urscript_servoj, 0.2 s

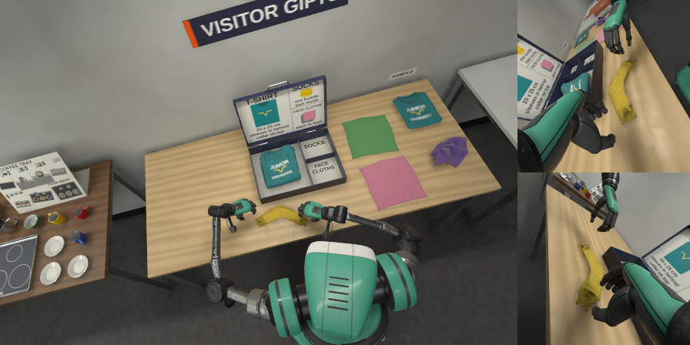R joints 51 37 -45 130 47 -70 16, 452 12 873, 15 19 -97, 60 76 24, 43, tips 15 18 124, 21 76 125, 4 76 125, -12 76 121, -28 78 110. L joints 55 57 -20 95 95 -91 -45, 526 289 908, 1 -1 -100, -35 94 -2, 42, tips 15 -18 124, 21 -75 126, 4 -75 125, -13 -76 122, -28 -78 109. Torso joints 165. Base. Camera -13 124 2270, 48 4 -87, -20 -97 -16
servoj([0.8858, 0.6423, -0.7825, 2.2647, 0.8217, -1.2161, 0.2804]) # right
rq_move(142) # right
set_thumb([0.015, 0.018, 0.124]) # right
set_index([0.021, 0.076, 0.125]) # right
set_middle([0.004, 0.076, 0.125]) # right
set_ring([-0.012, 0.076, 0.121]) # right
set_little([-0.028, 0.078, 0.110]) # right
servoj([0.9586, 0.9875, -0.3568, 1.6641, 1.6494, -1.5817, -0.7912]) # left
rq_move(143) # left
set_thumb([0.015, -0.018, 0.124]) # left
set_index([0.021, -0.075, 0.126]) # left
set_middle([0.004, -0.075, 0.125]) # left
set_ring([-0.013, -0.076, 0.122]) # left
set_little([-0.028, -0.078, 0.109]) # left
set_torso([0.165])
set_base([0.000, 0.000, 0.0000])

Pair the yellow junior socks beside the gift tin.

servoj([0.9166, 0.6003, -0.8158, 2.2259, 0.8103, -1.2562, 0.2862]) # right
rq_move(141) # right
set_index([0.021, -0.076, 0.125]) # left
set_little([-0.028, -0.077, 0.110]) # left
set_base([0.000, 0.000, 0.0001])
